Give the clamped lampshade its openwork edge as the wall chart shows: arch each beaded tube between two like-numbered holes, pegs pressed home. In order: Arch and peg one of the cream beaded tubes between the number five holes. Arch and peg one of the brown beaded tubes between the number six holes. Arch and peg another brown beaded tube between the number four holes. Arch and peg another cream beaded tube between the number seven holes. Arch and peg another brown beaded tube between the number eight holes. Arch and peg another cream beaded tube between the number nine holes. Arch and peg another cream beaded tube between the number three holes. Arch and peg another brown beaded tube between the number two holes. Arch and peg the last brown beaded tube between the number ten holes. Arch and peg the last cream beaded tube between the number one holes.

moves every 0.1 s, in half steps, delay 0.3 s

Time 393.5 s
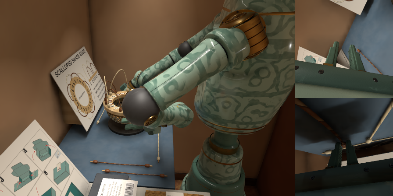C527 R460659550430572502497501400012e559580556 L487621435407533518536592517024e504567372

R508466497499500476500
R510462499499500470500
R512462499498498464500
R512458497498500462500
R513454493498502464500
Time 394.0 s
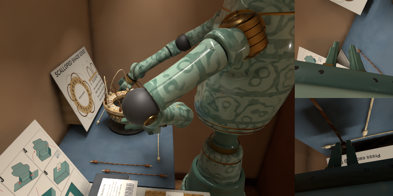C527 R462651550445583502496500400012e555570562 L487621435407533518536592517024e504567372

R513448491499506470500
R515440486497510476500
R514434480498514480500
R516428478498520486500
R515426474499524490500
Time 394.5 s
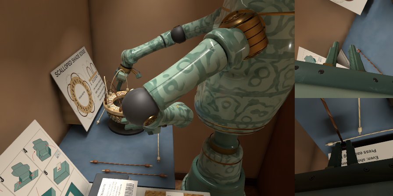C527 R466638548471596502492500400012e548560562 L487621435407533518536592517024e504567372

R517422470499526494500
R516424466500528498500
R518428464500532498500
R518436464498534498500
R518442460498534498500
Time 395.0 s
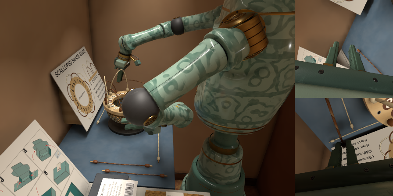C527 R470619541478597507470500405012e547549566 L487621435407533518536592517024e504567372

R520450460500536498500
R522454457500538498500
R523458455500538498500
R523460453498538498500
R523466455498538498500
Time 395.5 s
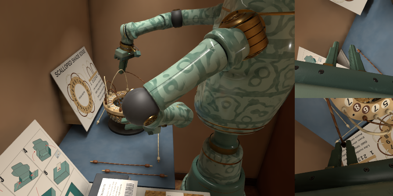C527 R475604531482597513441500419012e544540565 L487621435407533518536592517024e504567372

R523472455500540498500
R523476455500540498500
R523478455500538498500
R523482455500538498500
R523486453500538498500
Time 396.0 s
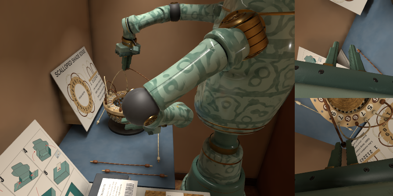C527 R481596519488598518416499445012e539532560 L487621435407533518536592517024e504567372

R523490455500538498500
R524490457498536498500
R525490455498538498500
R525492455500538498500
R523496455500538498500
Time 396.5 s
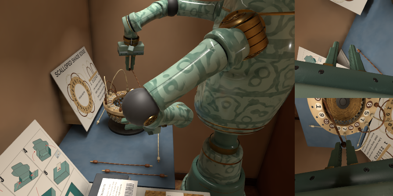C527 R487592507495598521403499478012e534525552 L487621435407533518536592517024e504567372

R523500455500538498500
R523504455500538498500
R525508455498536500500
R525514455498536500500
R523518455500538498500
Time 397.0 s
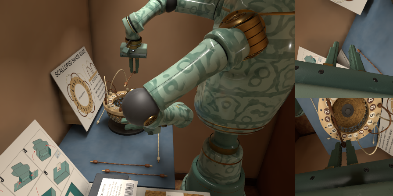C527 R493592495503598521401500514012e530520542 L487621435407533518536592517024e504567372

R523524455500538498500
R523530455498536498500
R524538457500536498500
R524548457500536498500
R522556457498534500500
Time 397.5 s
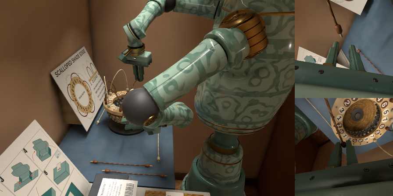C527 R499598483510598519412500547012e527520533 L487621435407533518536592517024e504567372

R520558460498530500500
R518558466500528500500
R517552470500524500500
R512540477498518500500 L500500500500500500540
R508532483498514500500 L500500500500500500540
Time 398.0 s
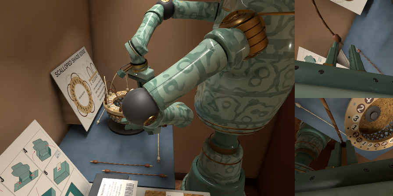C527 R504613472515598515430500572012e525529523 L487621435407533517536592517024e504567372

R507522489500510500500 L500498500500500500540
R504508496500504500500 L502498500500500500521
hold
hold
hold
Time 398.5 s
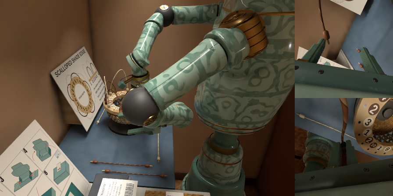C527 R506620468516598513439500579012e524534520 L486621435407533517536592517086e504567372

hold
hold
L498492484e506492479
L495484468e511482457
L494480460e514478448
L494480462e515480452
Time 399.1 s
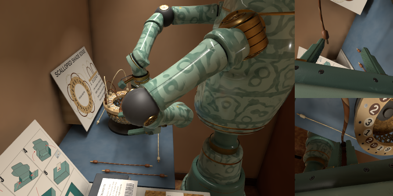C527 R506620468516598513439500579012e525534520 L486621434407533517536592517086e504566370

L496486478e509486469
L499494492
hold
hold
hold
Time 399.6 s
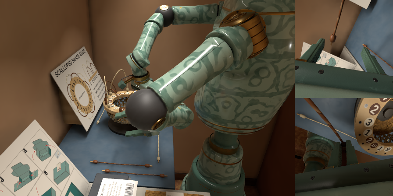C527 R506620468516598513439500579012e525534520 L485617426407533518536592517086e507562361

hold
hold
hold
hold
hold
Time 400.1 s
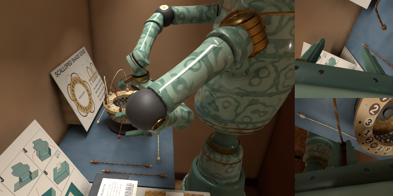C527 R506620468516598513439500579012e525534520 L485617426407533517536592517086e507563361

hold
hold
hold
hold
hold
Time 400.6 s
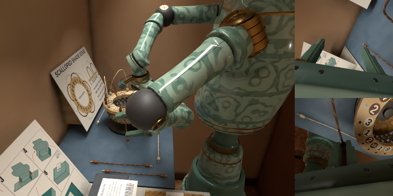C527 R506620468516598513439500579012e525534520 L485617426407533517536592517086e507563361

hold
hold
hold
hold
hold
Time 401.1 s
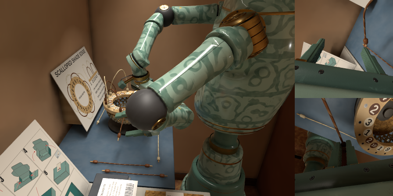C527 R506620468516598513439500579012e525534520 L485617426407533517536592517086e507563361

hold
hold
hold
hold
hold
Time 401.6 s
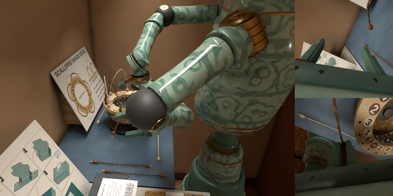C527 R506620468516598513439500579012e525534520 L485617426407533517536592517086e507563361

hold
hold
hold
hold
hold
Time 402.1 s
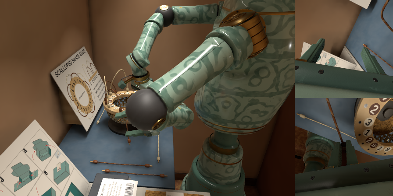C527 R506620468516598513439500579012e525534520 L485617426407533517536592517086e507563361

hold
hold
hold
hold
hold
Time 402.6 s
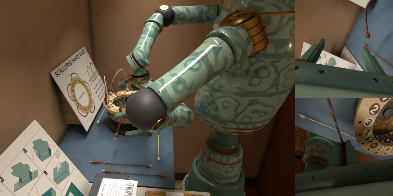C527 R506620468516598513439500579012e525534520 L485617426407533517536592517086e507563361

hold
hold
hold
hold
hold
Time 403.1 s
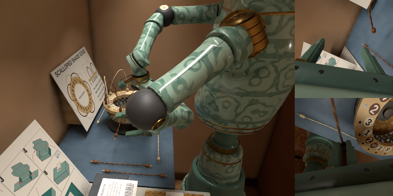C527 R506620468516598513439500579012e525534520 L485617426407533517536592517086e507563361

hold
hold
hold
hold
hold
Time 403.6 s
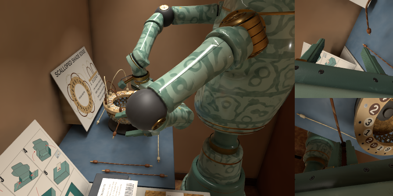C527 R506620468516598513439500579012e525534520 L485617426407533517536592517086e507563361

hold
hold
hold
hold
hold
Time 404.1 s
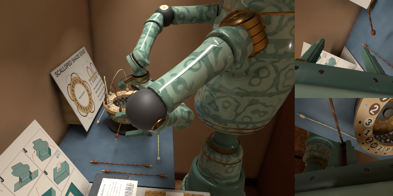C527 R506620468516598513439500579012e525534520 L485617426407533517536592517086e507563361

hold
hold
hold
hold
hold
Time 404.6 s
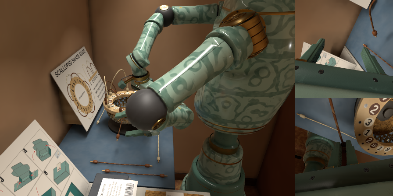C527 R506620468516598513439500579012e525534520 L485617426407533517536592517086e507563361

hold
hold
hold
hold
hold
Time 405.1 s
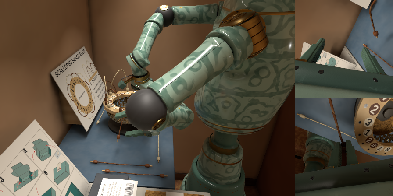C527 R506620468516598513439500579012e525534520 L485617426407533517536592517086e507563361

L500500502500500498460
R494496501498500502500 L498500504503500492460e501494492
R486494500496502504500 L495498507506498483460e502486484
R480492498496502504500 L491498509509498473479
R476492499497502506500 L489498511510498467500
R476490499495502507500 L489496513512498462500
R476490499495502507500 L492496515512498462500
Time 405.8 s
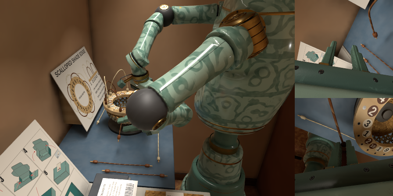C527 R504620468515598511439500579012e525533520 L484617427410541518544588520024e507559359

R478490498495502507500 L492496515512498462500
R484492498 L493496513512498462500
R490496497498500504500 L494494515512498462500
L493494513510498465540
L493494513509498469540
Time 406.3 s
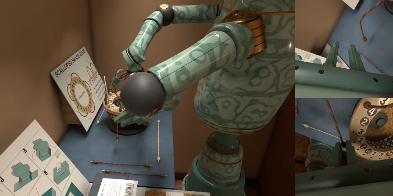C527 R498617468510599507440500580012e525533522 L482617431429566522570565529024e505547355

R502498502 L495496511508498477540
L496498504505498487521
hold
L502498500
hold
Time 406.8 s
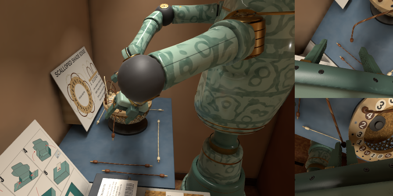C527 R497617468508599506440500580012e525533522 L480616434448581527584542535086e504540353

hold
hold
hold
hold
hold
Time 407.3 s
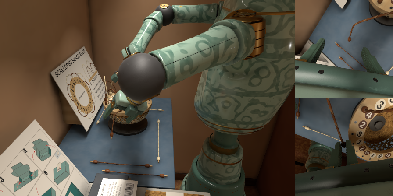C527 R497617468508599506440500580012e525533522 L480615434449581527584541536086e504540353

hold
hold
hold
hold
hold
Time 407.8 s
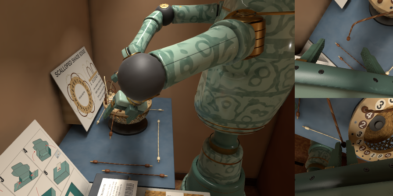C527 R497617468508599507440500580012e525533522 L480615434449581527584541536086e504540353

hold
hold
hold
hold
hold
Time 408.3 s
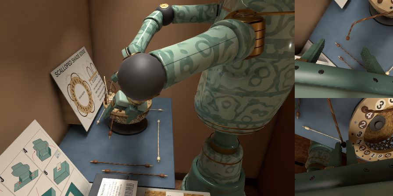C527 R497617468508599507440500580012e525533522 L480615434449581527584541536086e504540353

L496514504502496500460
L491530509504490498460e488516521
L485546512506482497463e485528530
L483552514508480497500e486532534
L485546514506482497500
L489536509504486498500
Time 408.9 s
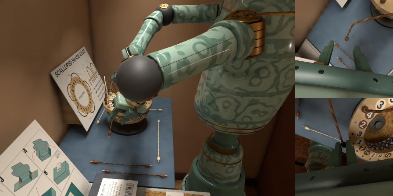C527 R497617468508599507440500580012e525533522 L478622436448582525582539543034e502544357

L496520504504492500500
hold
hold
L500498500
hold
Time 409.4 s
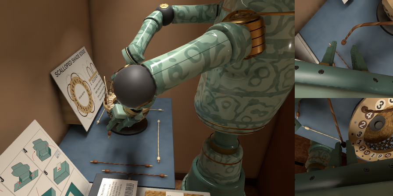C527 R497617468508599506440500580012e525533522 L476630438447581523577536553034e501549362

L496504502
L492510503498502500500
L489516505
L487518505500502500500
L487516505500502500500
L490512503
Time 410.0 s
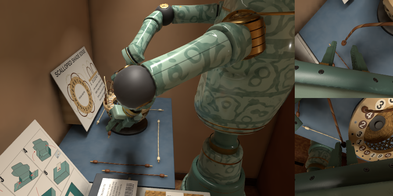C527 R497617468508599507440500580012e525533522 L474631438447581523577536552034e500550363

L496506502
hold
hold
L502500500500502500466
hold
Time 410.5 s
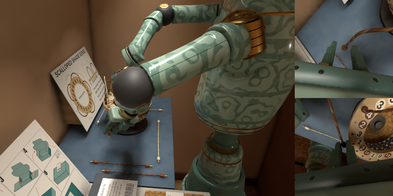C527 R497617468508599507440500580012e525533522 L472635440447581523578536551034e500551365

hold
hold
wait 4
Re500514504
R500498500e506544517
R498498500e511568523
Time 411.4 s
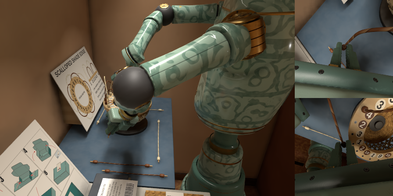C527 R497617468508599507440500580012e525533522 L472635439447581524578536551011e500551365

R496500502e516578520
R496500504500502502500e519580512
Re523578504
R498500502e526578495
R498500504e527576487
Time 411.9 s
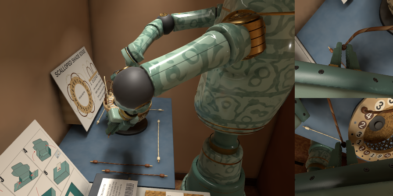C527 R497617467509599506440501580012e528549526 L472635440447581524578536551011e500551365

R498500504502502502500e530572481 L500498500
Re533570472
R500502502e525548475
Re511520489
hold
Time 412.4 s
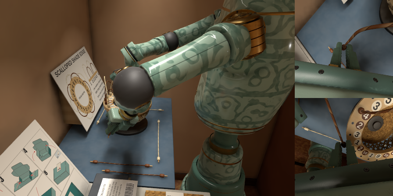C527 R497617468509599506441500580012e535569523 L472635440447581524578536551011e500551365

hold
hold
R503488512494498505500 L502484516502500500500
R503474528489496509500 L504468536506502499500
R505462548483492514500 L506450558510504497500
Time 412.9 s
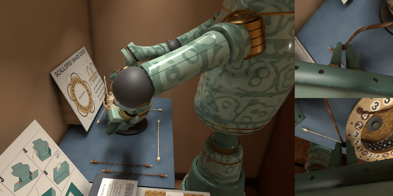C527 R497617468509599507440500580012e537571522 L472635440447581524578536551011e500551365

R507456562480490516500 L508438574513506495500e481474528
R507454568478488518500 L509434582515508494500e478470535
R508456572476488521500e557526580 L507434586515508494500
R508462574474486521500e568532573 L510438589515510494500
R506468578474486523500e576532566 L510442593517510494500
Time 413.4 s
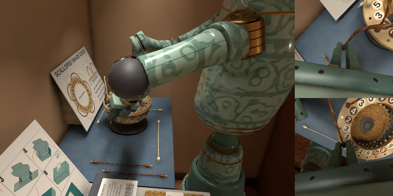C527 R498607480495599490434504575012e544574541 L473621455451580534581529551011e496546371

R506476578476486523500e583532557 L510452593517508492500
R506482576477486525500e586532547 L510458591517508492500
R506490576477486525500e588532537 L512462591517510492500
R506496576477486525500e590530529 L512468589515510492500
R506502578477486525500e587526519 L512474589515510492500
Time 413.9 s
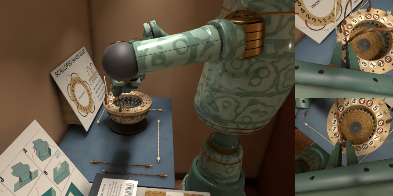C527 R500600500479591465424507564012e565583558 L476607480459577549587516547011e491542384

R506510576479488524500e579524507 L511484587515508492500
R505526562482490522500e566526493 L510496573513508493500
R503544546488492517500e550528482 L508510555511506495500
R499562524493496511500e535530470 L500528540508504497500
R497570506496498504500e520528464 L494546533
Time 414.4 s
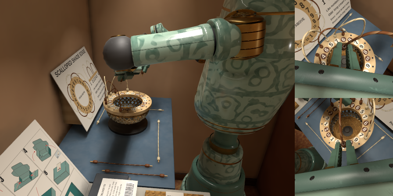C527 R501602519466575443415502553012e586590561 L479602503470573562591503541011e489542399

R493562491e506524463 L486560538
R490548483 L481566544
R490532483 L480556540
R492520485 L485542530
R497510490 L493522513
